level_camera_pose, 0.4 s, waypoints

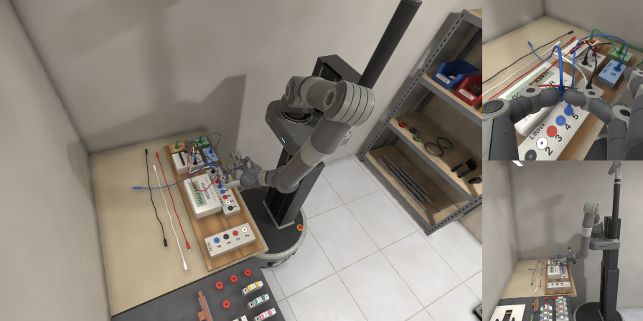R 33 916 685, -81 46 37, 44 6 89, 4, tips 0 -16 158, 30 94 177, 0 11 161, -30 94 177. Base. Camera 1952, 8 76 64, 99 -11 0
R508729421419546537544506589004t500500500i500500500m500500500r500500500 B500500500

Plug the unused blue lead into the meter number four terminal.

R508740421419546537544506589000t500509494m500486492
